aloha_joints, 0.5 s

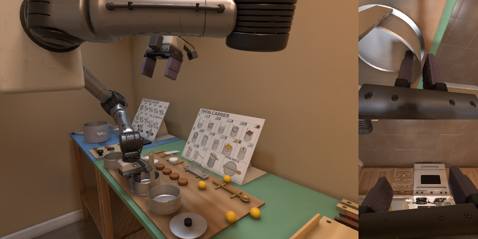R joints 79 52 -68 140 117 -104 81, 277 -196 1332, -36 0 -93, 18 -98 -7, 94. L joints 47 15 -110 103 40 -75 14, 249 -3 911, 0 0 -100, -100 -2 0, 20. Torso joints 674. Base. Camera -31 -741 1331, 55 81 -21, 82 -57 -3
[0.812, 0.258, -1.925, 1.801, 0.693, -1.316, 0.250, 0.21, 1.377, 0.900, -1.192, 2.436, 2.043, -1.809, 1.418, 1.00, 0.674, 0.000, 0.000, 0.000]

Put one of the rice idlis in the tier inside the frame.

[0.886, 0.282, -1.877, 1.973, 0.760, -1.441, 0.300, 0.21, 1.376, 0.900, -1.193, 2.435, 2.041, -1.809, 1.417, 1.00, 0.675, 0.000, 0.000, 0.000]
